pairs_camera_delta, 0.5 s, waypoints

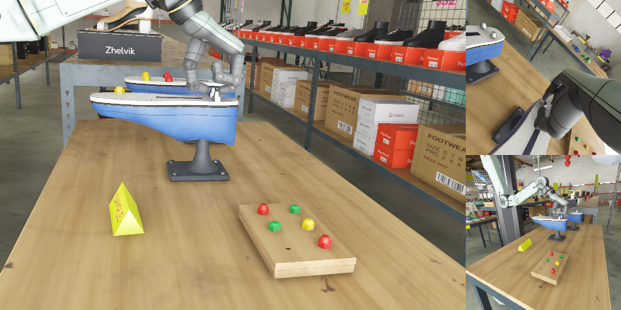R -38 -119 861, -7 96 28, 92 -5 39, 8, tips 23 37 128, 24 76 130, 8 53 86, -13 48 78. Base. Camera 297, 6 -96 -29

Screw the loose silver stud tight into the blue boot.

position x=+2 y=+0 z=+2 rotation rx=+2.8 ry=-39.0 rz=-11.9 grip=-1 thumb thumb_x=-1 thumb_y=+0 thumb_z=+0 index index_x=+0 index_y=+0 index_z=+0 middle middle_x=+0 middle_y=-1 middle_z=+3 ring ring_x=+0 ring_y=+0 ring_z=+1
